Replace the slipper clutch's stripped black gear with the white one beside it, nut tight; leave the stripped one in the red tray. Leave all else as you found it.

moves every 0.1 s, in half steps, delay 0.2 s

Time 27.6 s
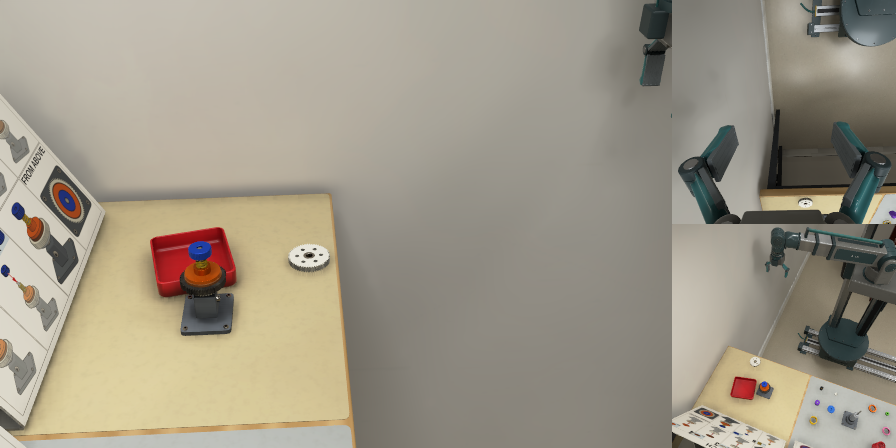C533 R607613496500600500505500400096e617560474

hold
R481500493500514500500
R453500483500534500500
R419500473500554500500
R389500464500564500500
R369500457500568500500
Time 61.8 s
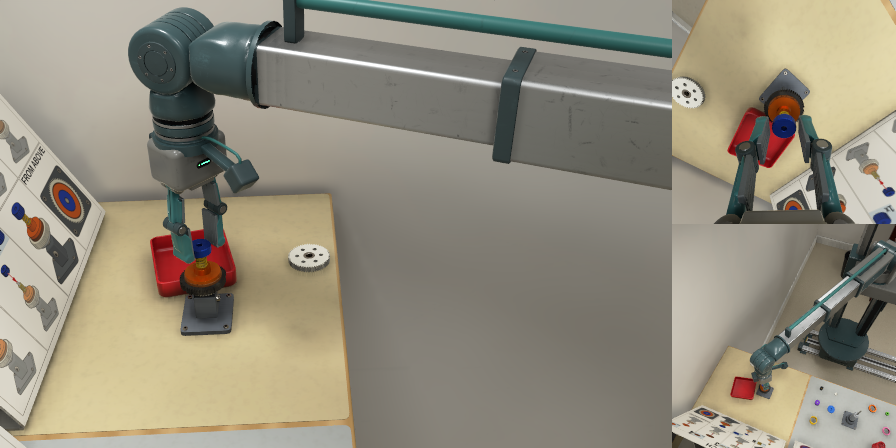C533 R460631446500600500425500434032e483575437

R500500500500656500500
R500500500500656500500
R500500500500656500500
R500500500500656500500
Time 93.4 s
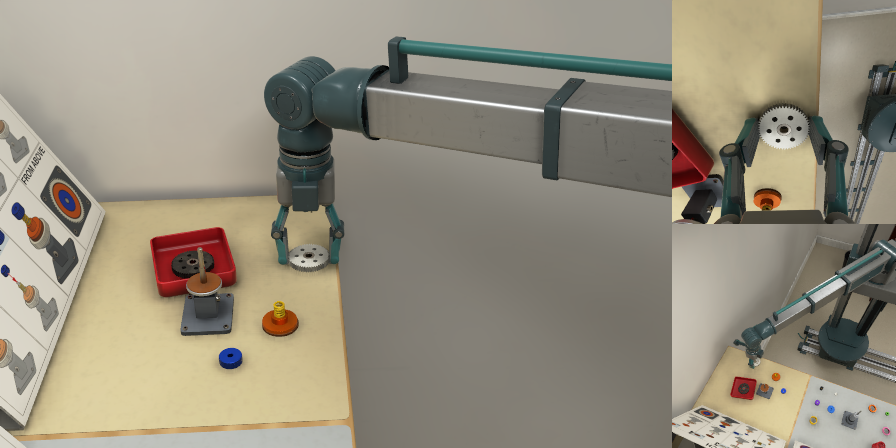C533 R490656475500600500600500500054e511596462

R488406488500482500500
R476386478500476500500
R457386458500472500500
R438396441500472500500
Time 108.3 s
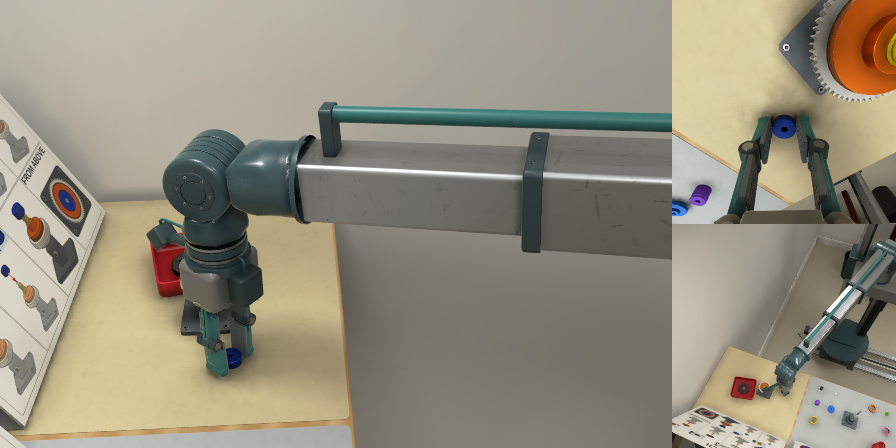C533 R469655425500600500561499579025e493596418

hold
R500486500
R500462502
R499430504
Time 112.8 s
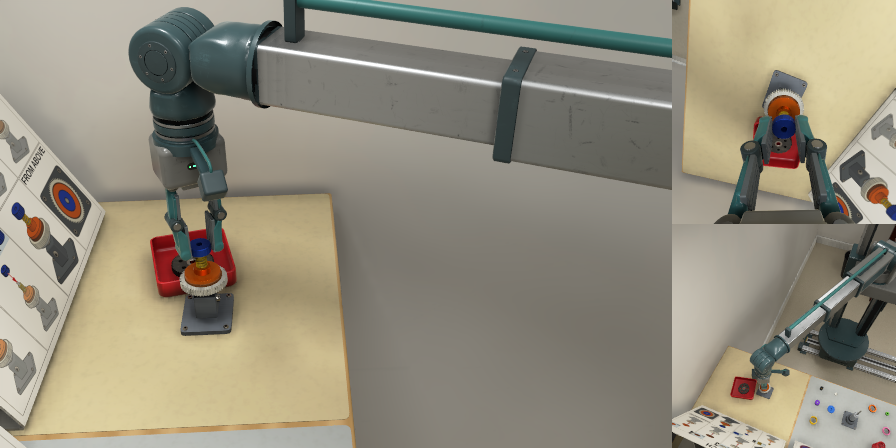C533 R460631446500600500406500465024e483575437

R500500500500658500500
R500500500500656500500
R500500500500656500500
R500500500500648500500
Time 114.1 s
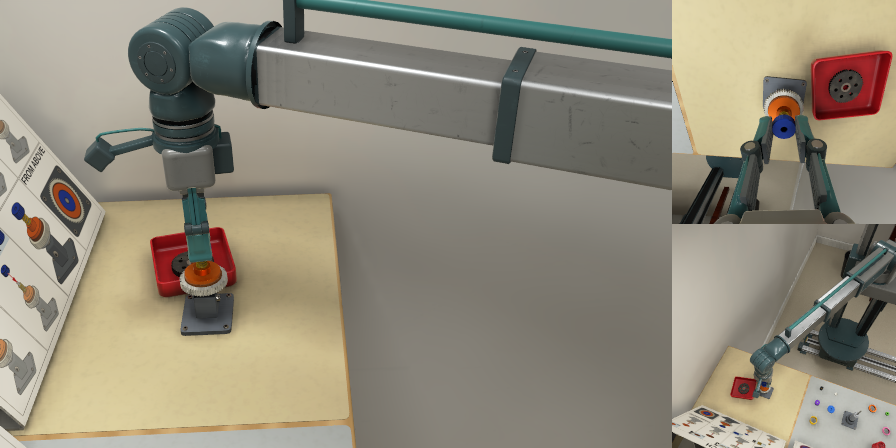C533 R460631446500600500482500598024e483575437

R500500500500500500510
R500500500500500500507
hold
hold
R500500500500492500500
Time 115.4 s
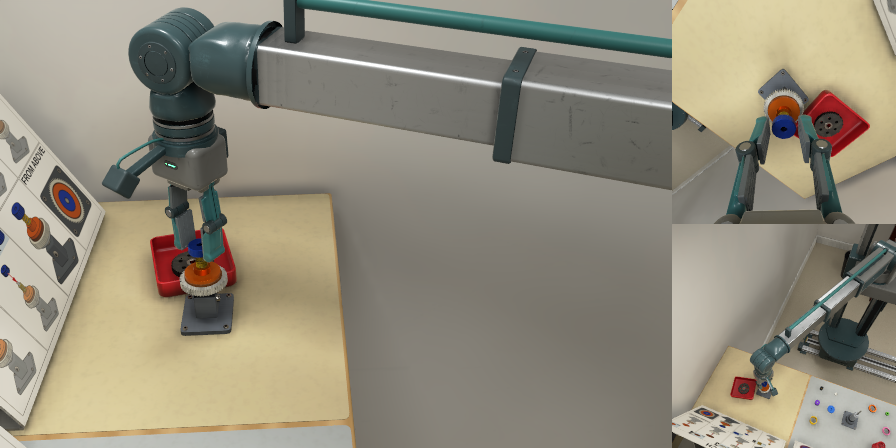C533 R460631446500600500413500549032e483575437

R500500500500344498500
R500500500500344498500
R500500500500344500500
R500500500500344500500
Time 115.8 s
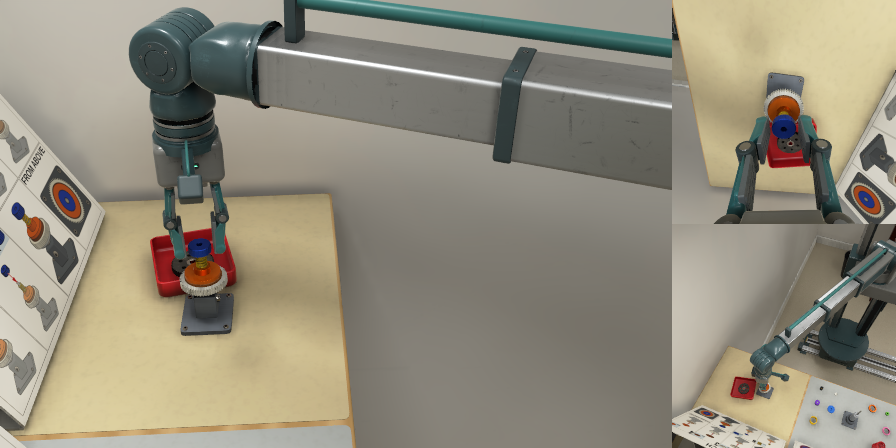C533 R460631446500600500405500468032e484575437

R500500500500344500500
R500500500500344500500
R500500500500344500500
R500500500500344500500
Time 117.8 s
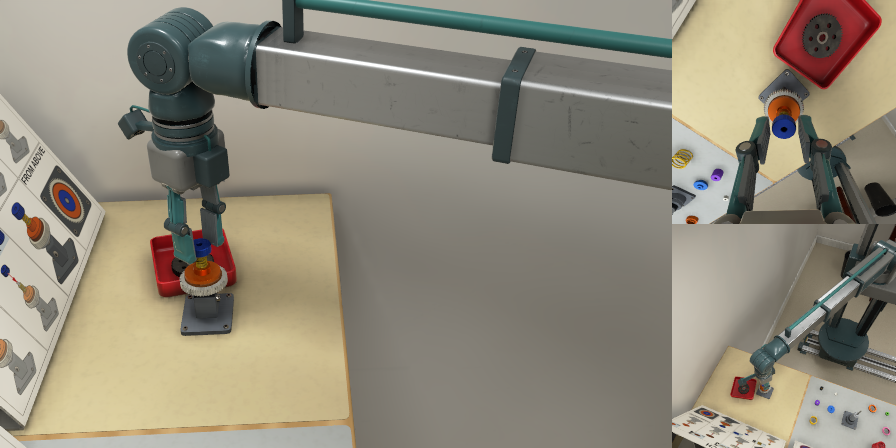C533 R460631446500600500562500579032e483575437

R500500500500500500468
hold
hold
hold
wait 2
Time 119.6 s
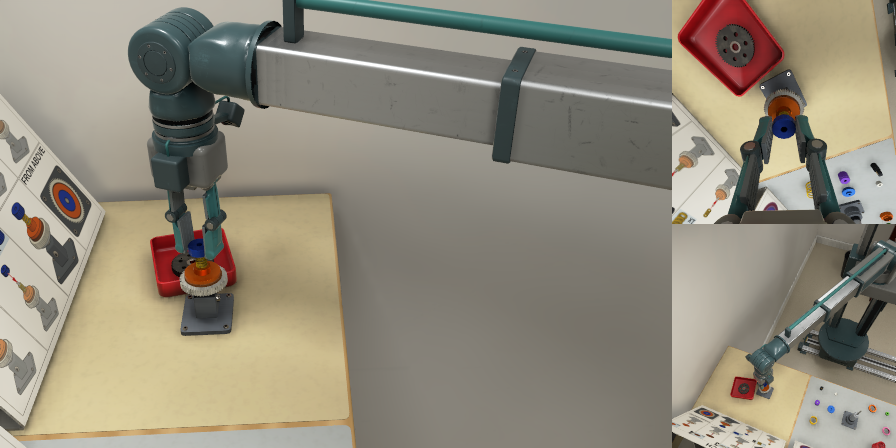C533 R460631446500600500588500453025e483575437

R500500500500656500500
R500500500500656500500
R500500500500656500500
R500500500500656500500
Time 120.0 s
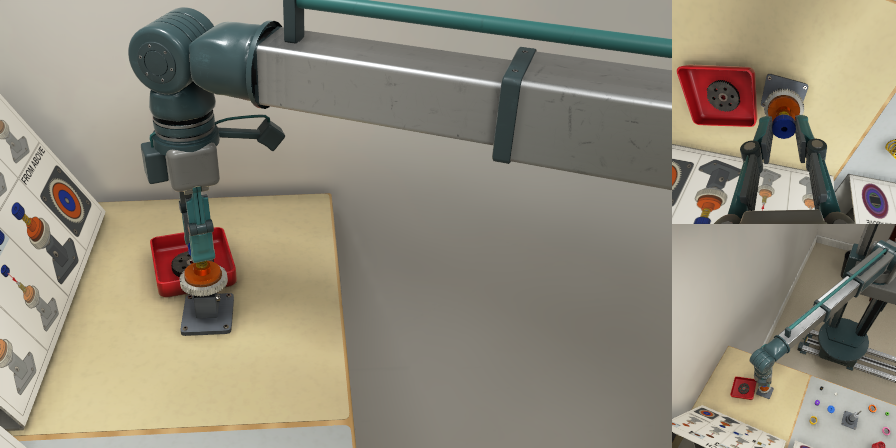C533 R460631446500600500525500403025e483575437

R500500500500656500500
R500500500500656500500
R500500500500656500500
R500500500500656500500
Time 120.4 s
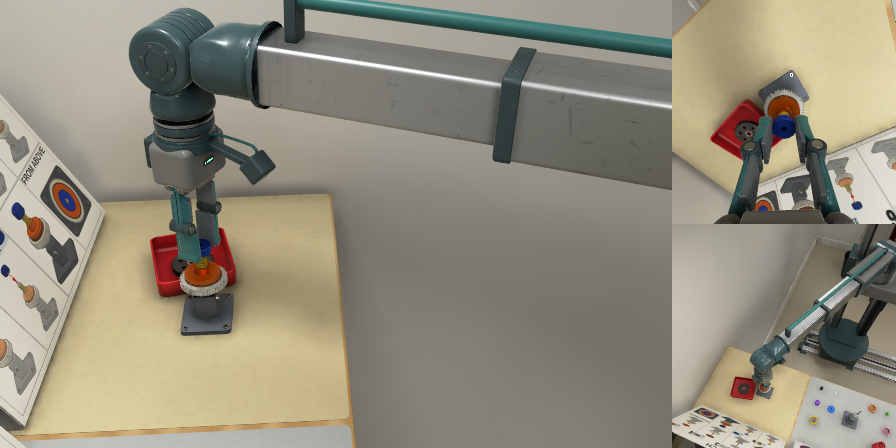C533 R460631446500600500444500417025e483575437

R500500500500656500500
R500500500500656500500
R500500500500656500500
R500500500500656500500
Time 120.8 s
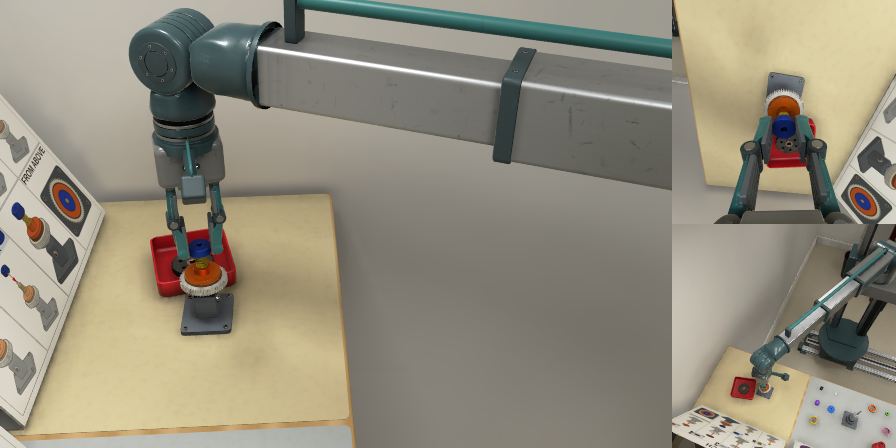C533 R460631446500600500401500485025e483575437

R500500500500656500500
R500500500500656500500
R500500500500650500500
R500500500500610500500
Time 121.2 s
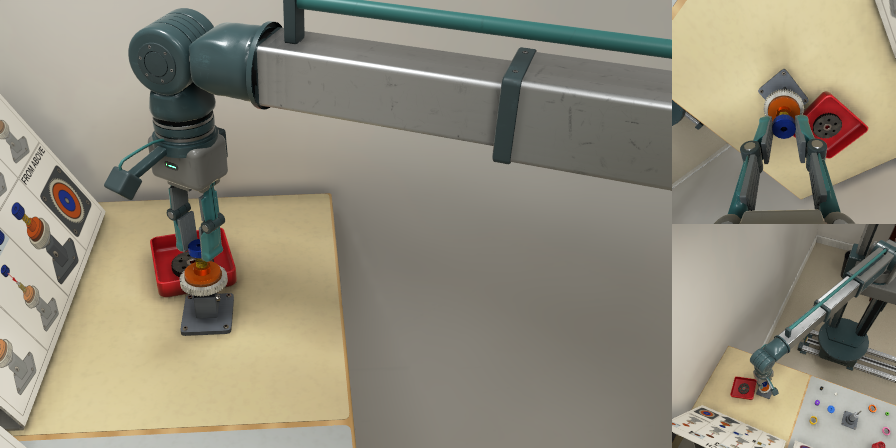C533 R460631446500600500423500564025e483575437

R500498500500566500500
hold
hold
hold
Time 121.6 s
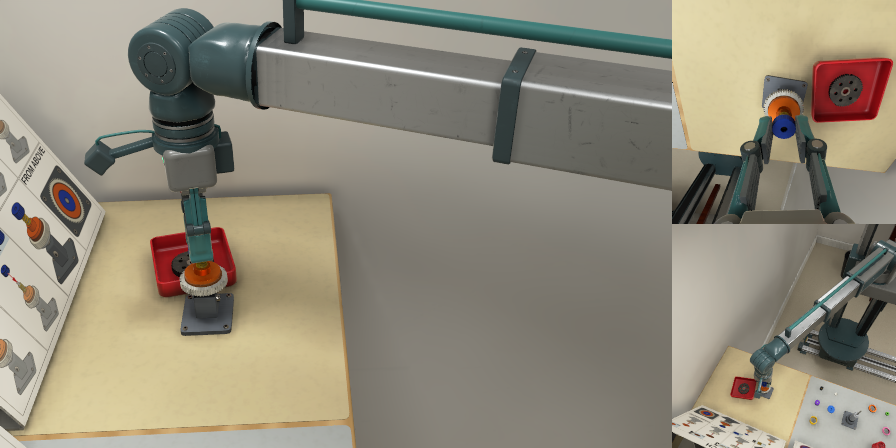C533 R460631446500600500478500598025e483575437

hold
R500498500500500500510
R500498500500500500507
hold
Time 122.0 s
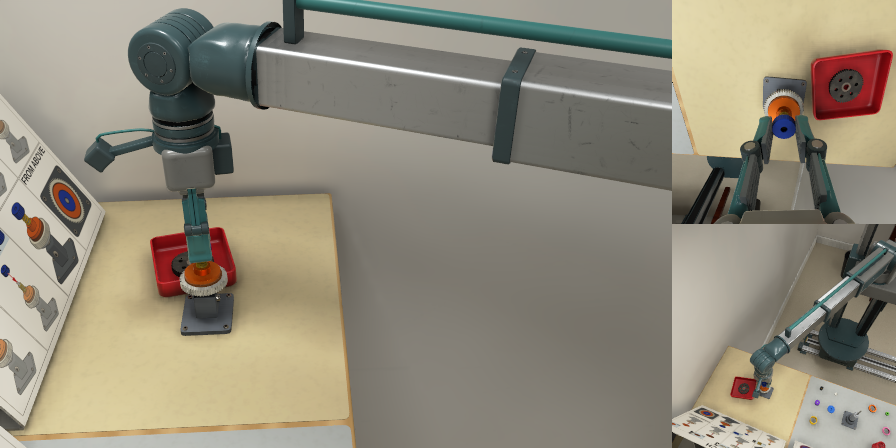C533 R460631446500600500482500598025e483575437

hold
R500502500500492500500
R500502500500452500500
R500502500500408500500
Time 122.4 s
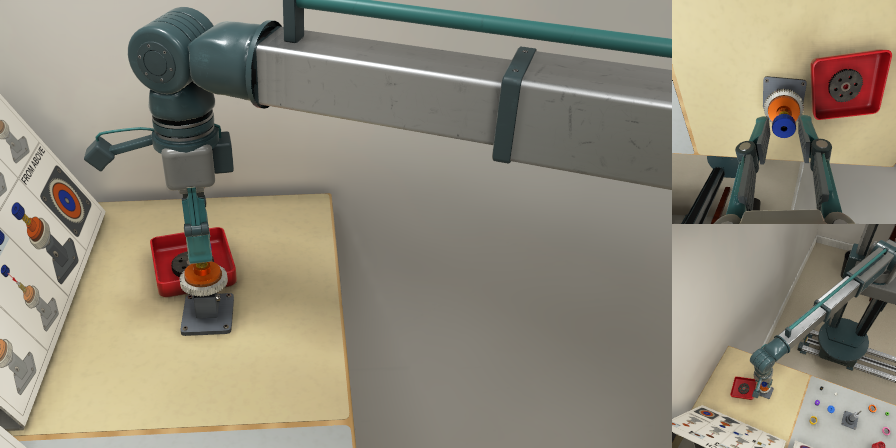C533 R460631446500600500482500598032e483575437

R500500500500370500500
R500500500500354500500
R500500500500348500500
R500500500500346500500
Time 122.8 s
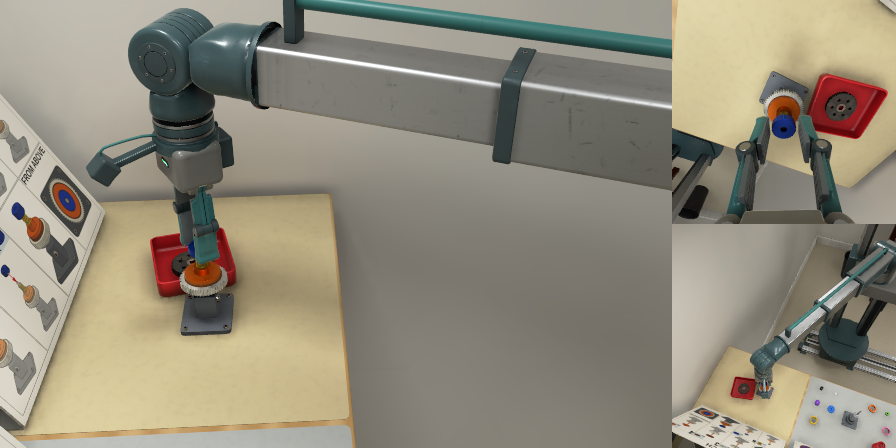C533 R460631446500600500440500580032e483575437

R500500500500344500500
R500500500500344500500
R500500500500344500500
R500500500500344498500
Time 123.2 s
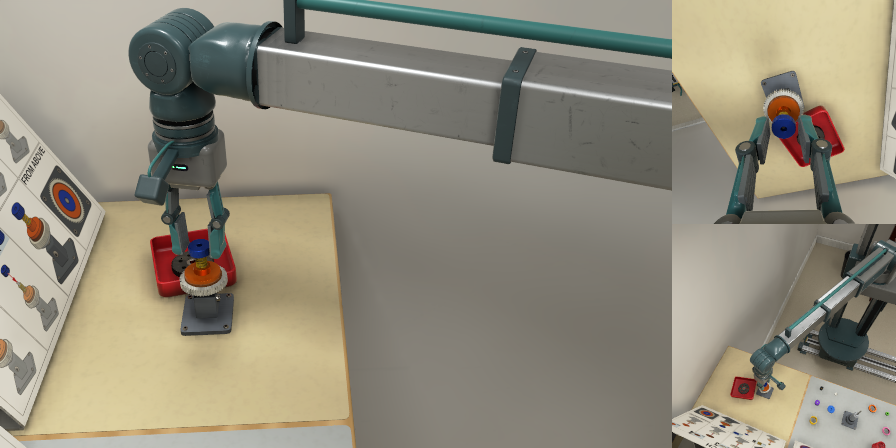C533 R460631446500600500400500510032e483575437

R500500500500344498500
R500500500500344500500
R500500500500344500500
R500500500500344500500
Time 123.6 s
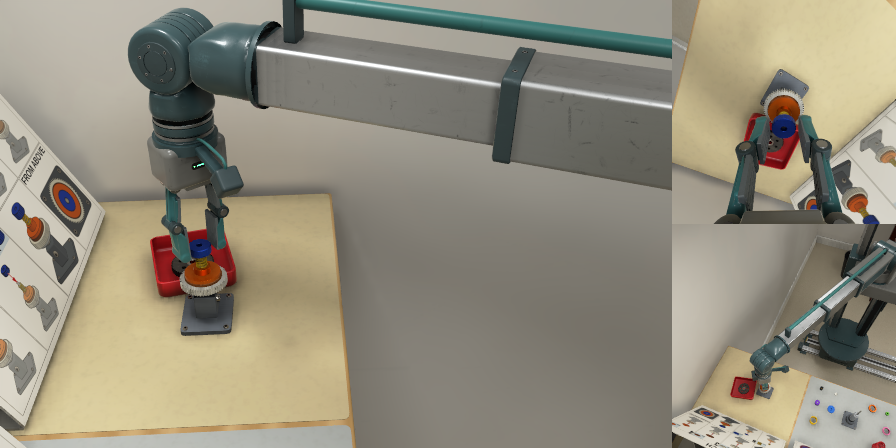C533 R460631446500600500426500433032e483575437

R500500500500344500500
R500502500500344500500
R500502500500344500500
R500502500500344500500
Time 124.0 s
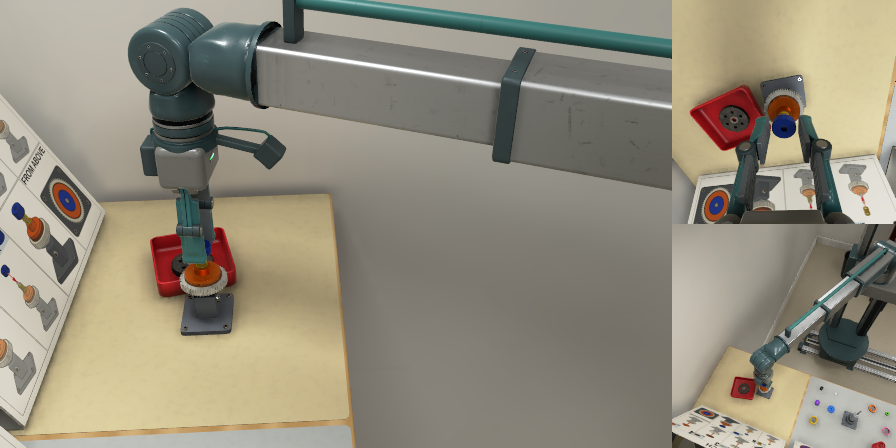C533 R460631446500600500501500400032e483575437

R500500500500344500500
R500500500500344500500
R500500500500344500500
R500500500500344500500
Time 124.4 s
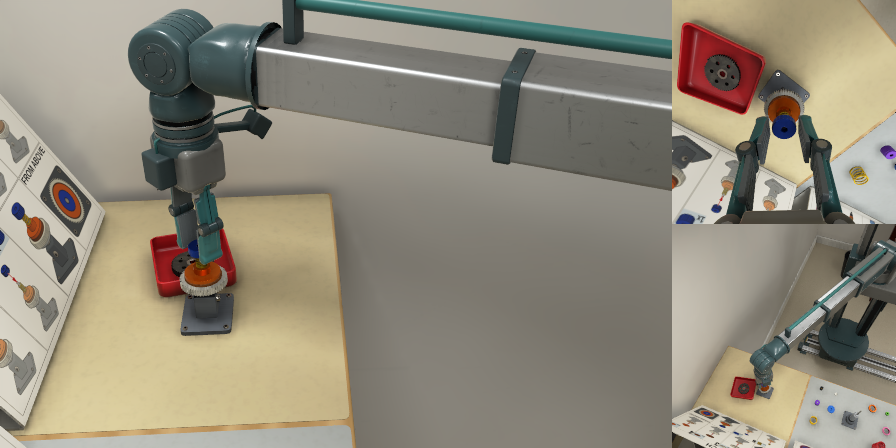C533 R460632446500600500575500434032e483575437

R500500500500344500500
R500500500500344500500
R500500500500344500500
R500500500500352500500
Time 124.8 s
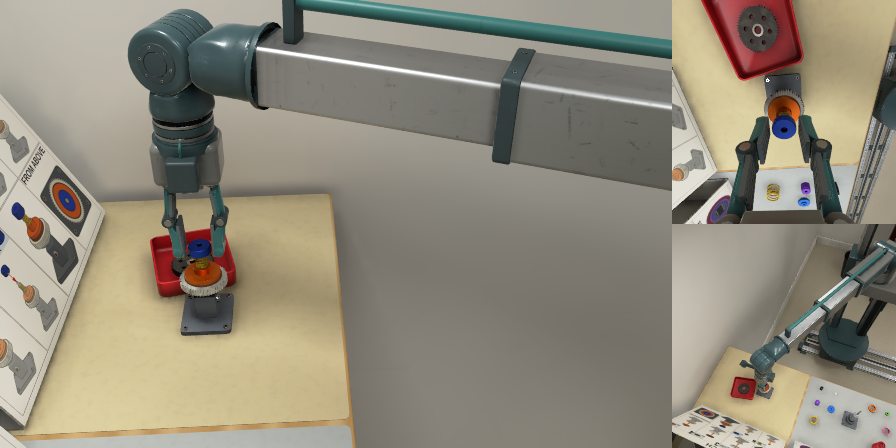C533 R460632446500600500599500511032e483575437

R500500500500390500500
R500500500500436500500
hold
hold
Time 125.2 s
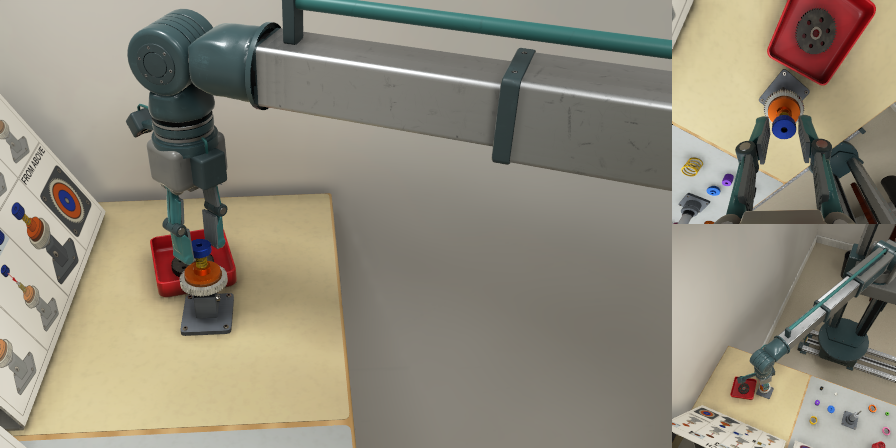C533 R460632446500600500567500574032e483575437

hold
hold
R500500500500500500468
hold
hold
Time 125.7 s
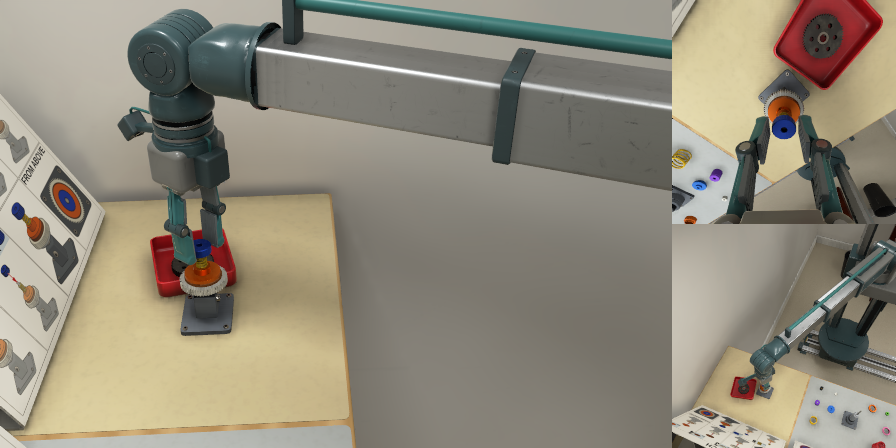C533 R460632446500600500561500579032e483575437

hold
hold
hold
R500500500500508500500
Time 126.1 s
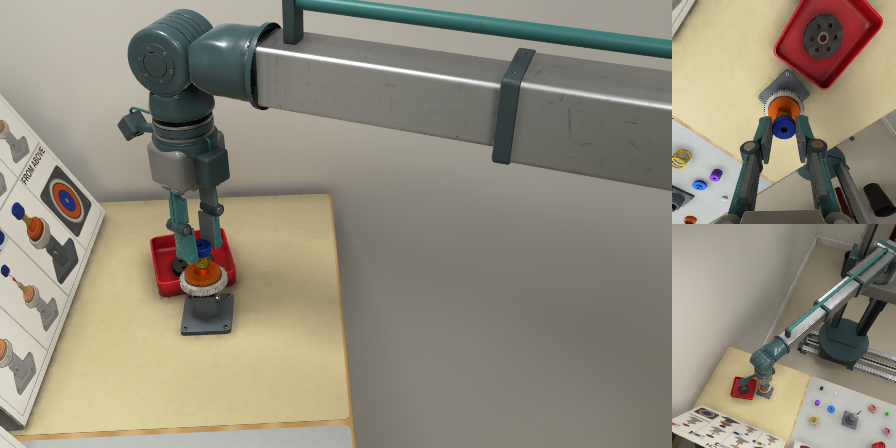C533 R460632446500600500561500579025e483575437

R500500500500546500500
R500500500500592500500
R500500500500628500500
R500500500500646500500
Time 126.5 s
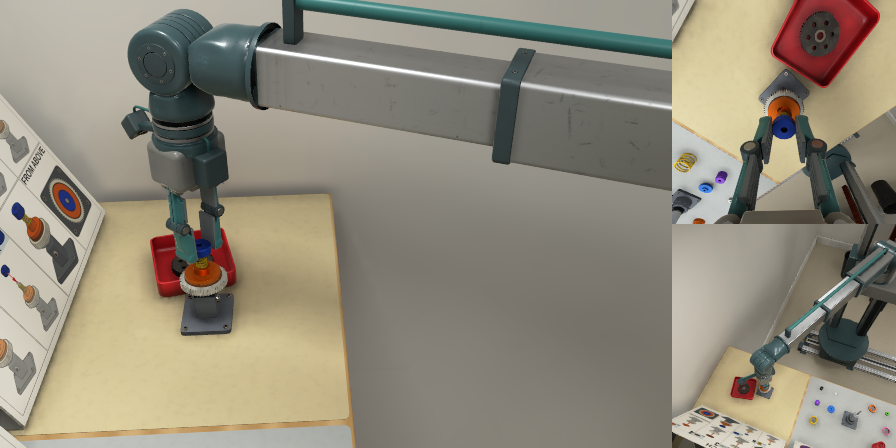C533 R460632446500600500570500572025e483575437

R500500500500652500500
R500500500500656500500
R500500500500656500500
R500500500500656500500
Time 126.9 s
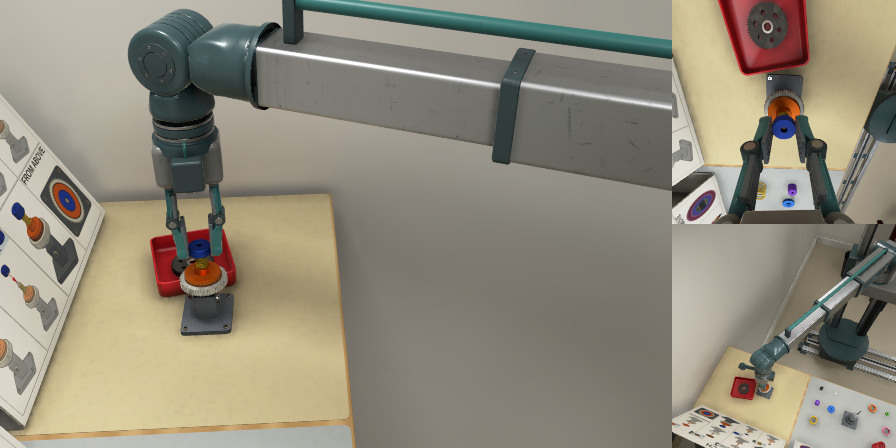C533 R460632446500600500600500504025e483575437

R500500500500656500500
R500500500500656500500
R500500500500656500500
R500500500500656500500
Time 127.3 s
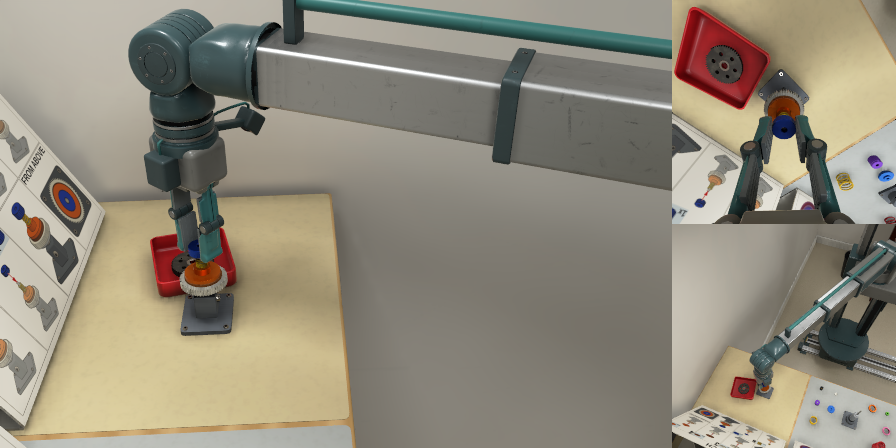C533 R460632446500600500570500428025e483575437

R500500500500656500500
R500500500500656500500
R500500500500656500500
R500500500500656500500
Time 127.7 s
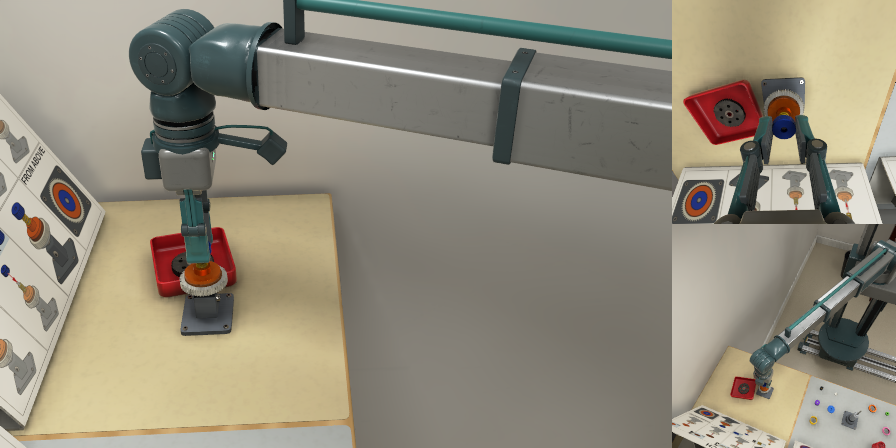C533 R460632446500600500493500400025e483575437

R500500500500656500500
R500500500500656500500
R500500500500656500500
R500498500500656500500
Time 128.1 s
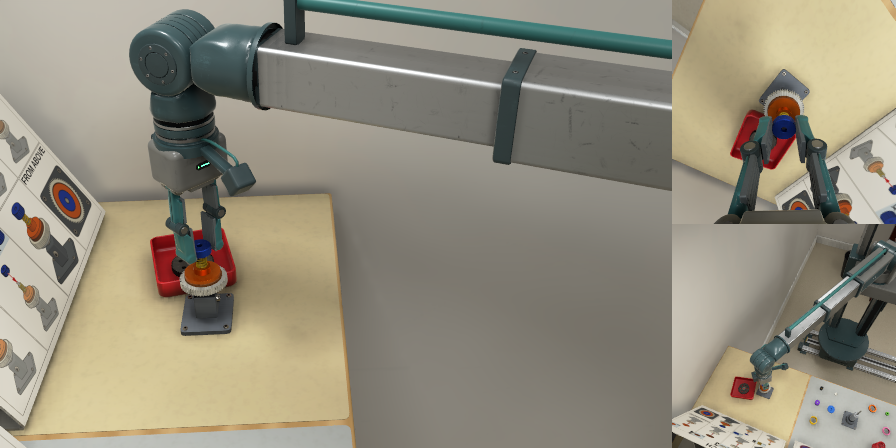C533 R460632446500600500422500438025e484575437

R500498500500656500500
R500498500500656500500
R500498500500656500500
R500498500500656500500
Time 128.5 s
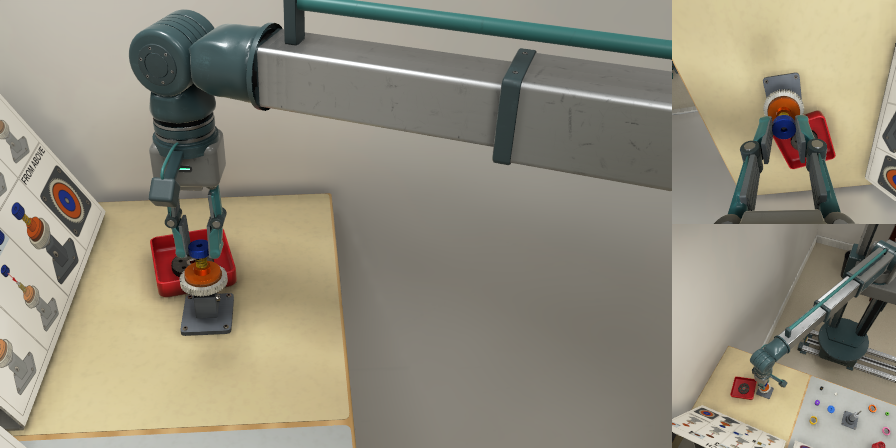C533 R460632446500600500401500517025e484575437

R500498502500656500500
R500498500500650500500
R500498500500610500500
R500498500500566500500
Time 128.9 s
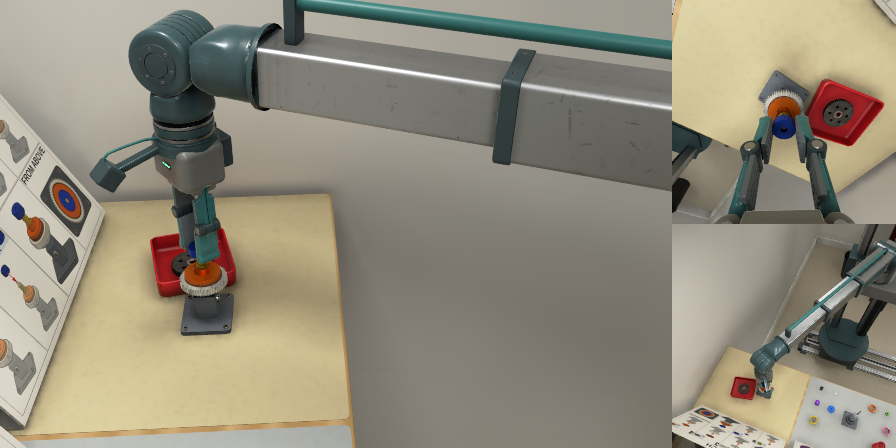C533 R460632446500600500446500584025e483575437

hold
hold
hold
hold
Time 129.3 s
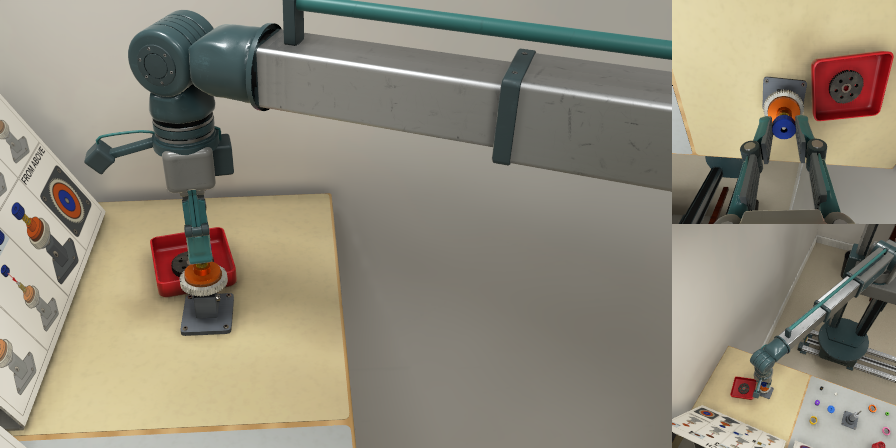C533 R460632446500600500482500598025e483575437

R500498500500500500510
R500498500500500500507
hold
hold
R500502500500492500500
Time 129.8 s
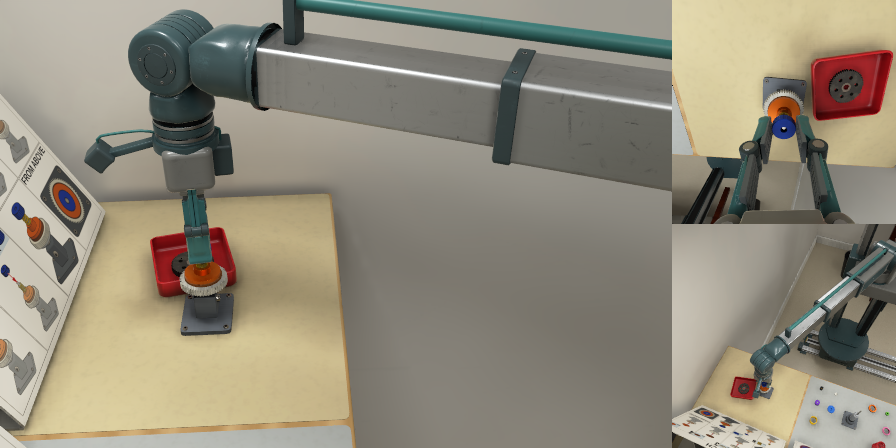C533 R460632446500600500482500598030e483575437

R500500500500454500500
R500500500500408500500
R500500500500370500500
R500500500500352500500
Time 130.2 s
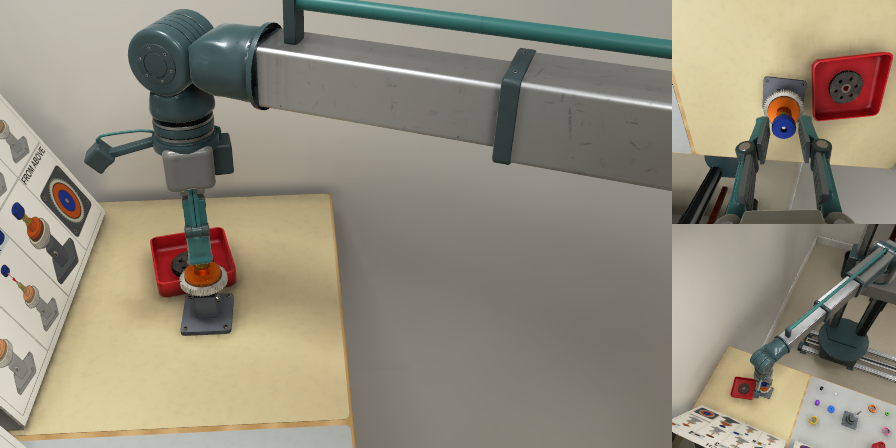C533 R460632446500600500477500597032e483575437

R500500500500346500500
R500500500500346498500
R500500500500344498500
R500500500500344498500
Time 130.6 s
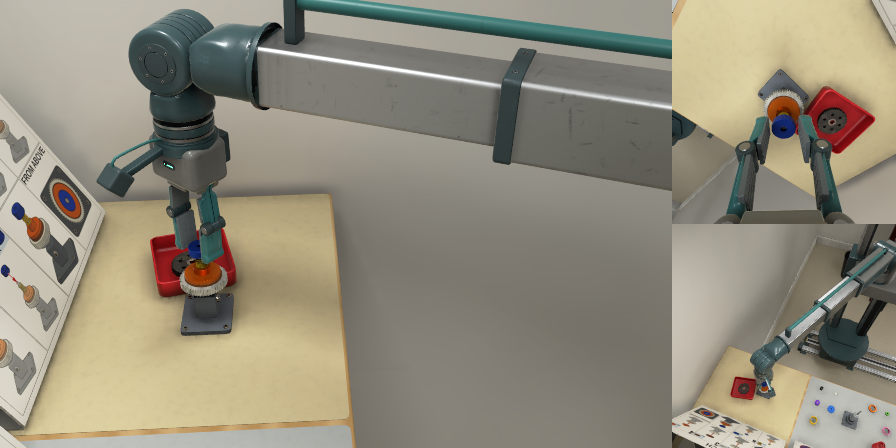C533 R460632446500600500418499558032e483575437

R500500500500344500500
R500500500500344500500
R500500500500344500500
R500500500500344500500
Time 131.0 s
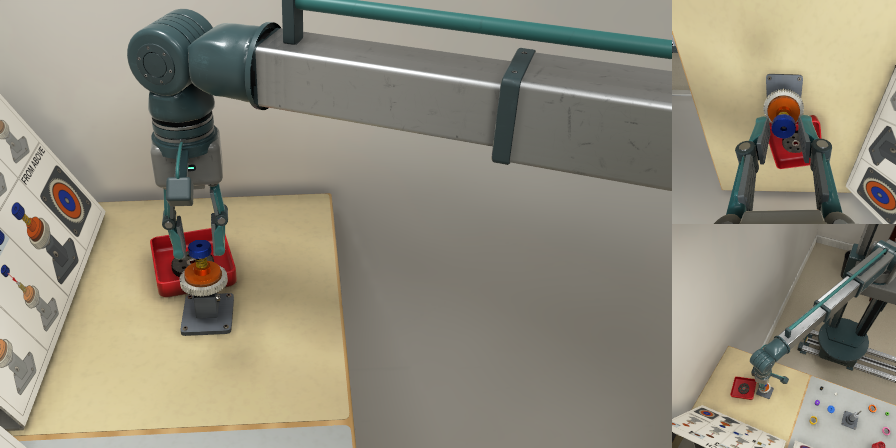C533 R460632446500600500402500478032e483575437

R500500500500344500500
R500500500500344500500
R500500500500344500500
R500500500500344500500
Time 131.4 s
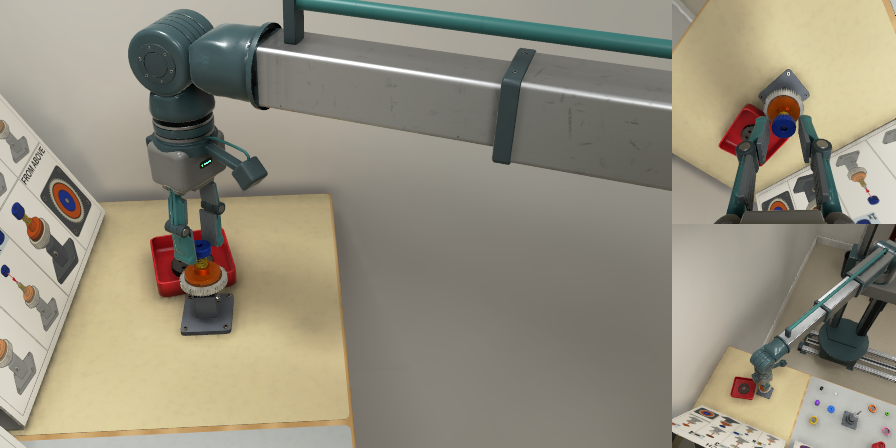C533 R460632446500600500451500413032e483575437

R500500500500344500500
R500500500500344500500
R500500500500344500500
R500500500500344500500
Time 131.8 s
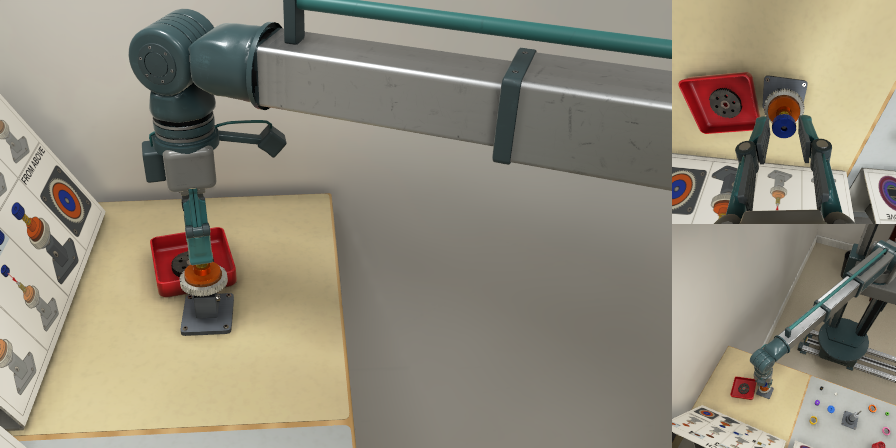C533 R460632446500600500532500405032e483575437

R500500500500344500500
R500500500500344500500
R500500500500344500500
R500500500500344500500
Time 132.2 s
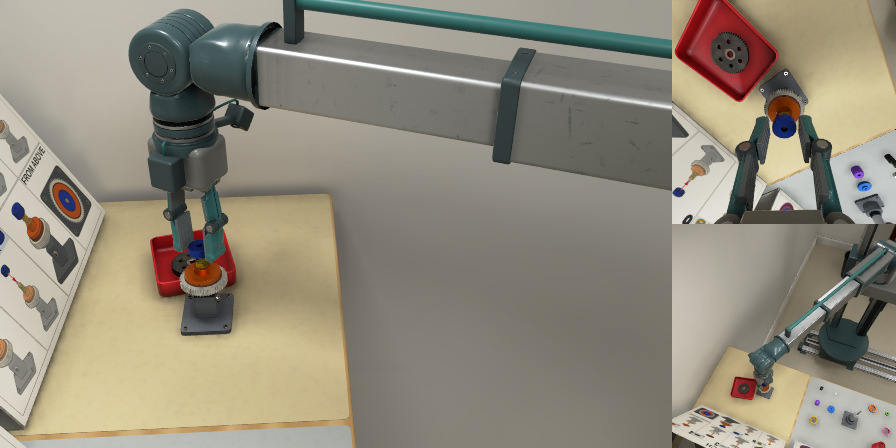C533 R460632446500600500592500460032e483575437

R500500500500344500500
R500500500500352500500
R500500500500390500500
hold
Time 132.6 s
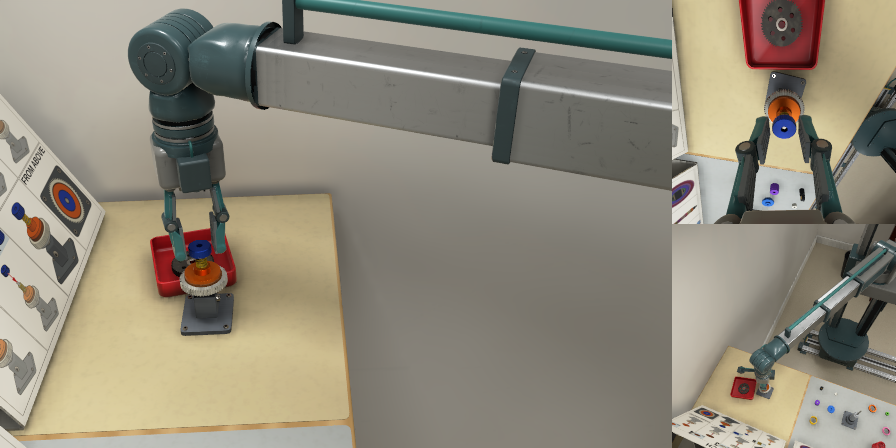C533 R460632446500600500591500541032e483575437

hold
hold
hold
hold
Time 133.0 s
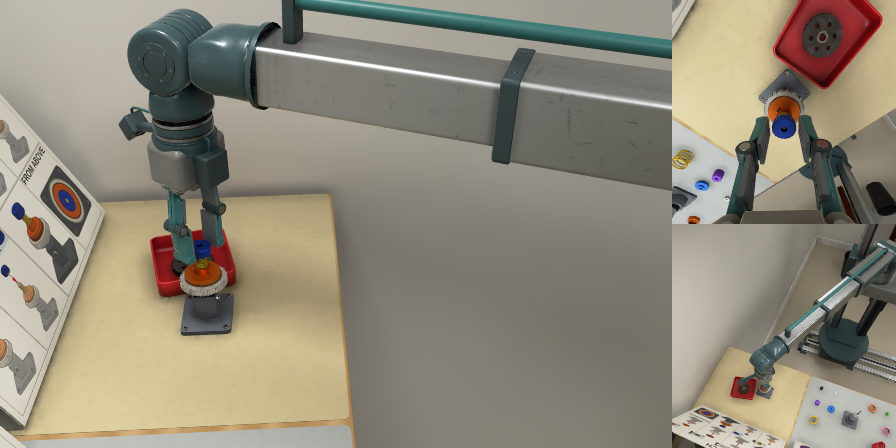C533 R460632446500600500562500578032e483575437

R500500500500500500468
hold
hold
hold
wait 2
